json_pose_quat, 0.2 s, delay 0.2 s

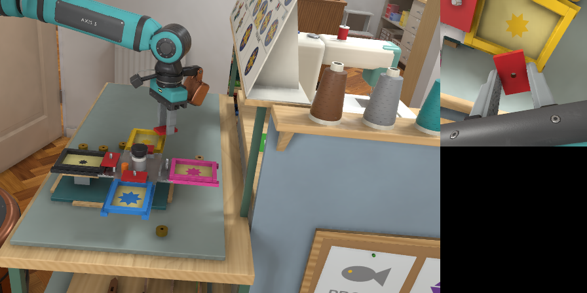R 761 -277 117, 0 1 -100, -44 90 1, 33. Camera 641 -1324 620, 22 86 -46, 97 -19 11
{"arm": {"position": [0.761, -0.277, 0.117], "rotation": [0.001, -0.223, 0.975, 0.004], "gripper": 0.033}}

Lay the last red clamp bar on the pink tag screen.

{"arm": {"position": [0.753, -0.405, 0.129], "rotation": [-0.002, -0.587, 0.809, 0.001], "gripper": 0.000}}
